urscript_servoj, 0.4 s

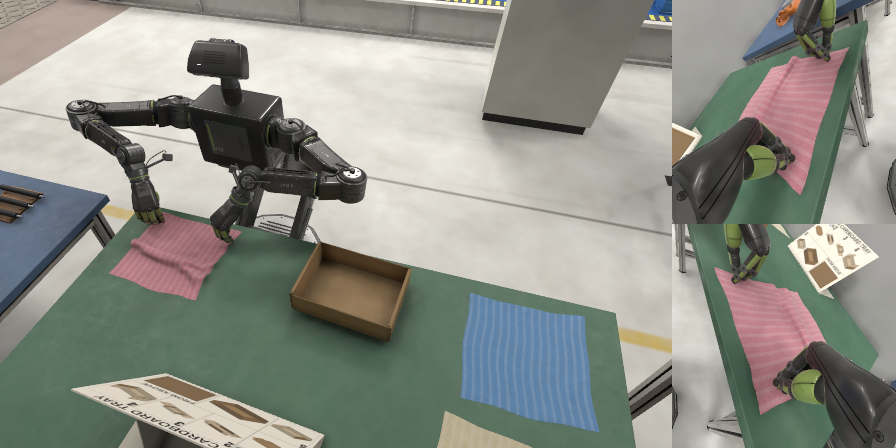R joints 106 55 -102 129 76 -54 39, 406 -111 15, 1 0 -100, 74 68 1, 0, tips 14 50 123, 22 50 126, 4 47 125, -13 47 122, -28 49 109. L joints 90 61 -82 134 72 -65 40, 388 136 15, 1 -1 -100, -79 61 -1, 0, tips 14 -52 123, 23 -50 126, 4 -47 125, -13 -47 122, -28 -49 110. Torso joints 238. Base. Camera 1098 788 1014, -63 -25 -73, -35 94 -2
servoj([1.8573, 0.9584, -1.7747, 2.2557, 1.3194, -0.9457, 0.6738]) # right
rq_move(255) # right
set_thumb([0.014, 0.050, 0.123]) # right
set_index([0.022, 0.050, 0.126]) # right
set_middle([0.004, 0.047, 0.125]) # right
set_ring([-0.013, 0.047, 0.122]) # right
set_little([-0.028, 0.049, 0.109]) # right
servoj([1.5720, 1.0658, -1.4397, 2.3440, 1.2600, -1.1347, 0.6951]) # left
rq_move(255) # left
set_thumb([0.014, -0.052, 0.123]) # left
set_index([0.023, -0.050, 0.126]) # left
set_middle([0.004, -0.047, 0.125]) # left
set_ring([-0.013, -0.047, 0.122]) # left
set_little([-0.028, -0.049, 0.110]) # left
set_torso([0.238])
set_base([0.000, 0.000, 0.0000])

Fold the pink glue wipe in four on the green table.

servoj([1.8564, 0.9909, -1.7705, 2.3321, 1.2913, -0.9664, 0.7248]) # right
set_thumb([0.021, 0.088, 0.099]) # right
set_index([0.018, 0.024, 0.112]) # right
set_middle([0.005, 0.035, 0.118]) # right
set_ring([-0.013, 0.048, 0.122]) # right
set_little([-0.028, 0.050, 0.109]) # right
servoj([1.5687, 1.0894, -1.4339, 2.4115, 1.2481, -1.1522, 0.7388]) # left
set_thumb([0.021, -0.089, 0.098]) # left
set_index([0.018, -0.025, 0.113]) # left
set_middle([0.005, -0.036, 0.118]) # left
set_base([0.000, 0.000, 0.0001])
